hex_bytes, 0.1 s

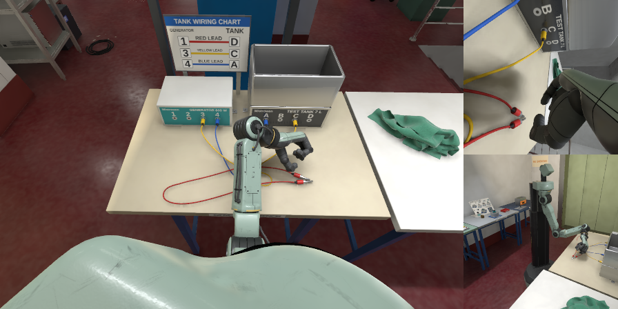R 241 671 436, 53 71 -47, 66 0 75, 13, tips 22 34 128, 23 79 131, 8 52 89, -13 48 80. Base. Head 39 55. Camera 741, 0 81 58, 100 0 0

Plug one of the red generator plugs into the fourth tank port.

8417E58587D97CA7EAE25800800800800800800800800800800800800800800800800800
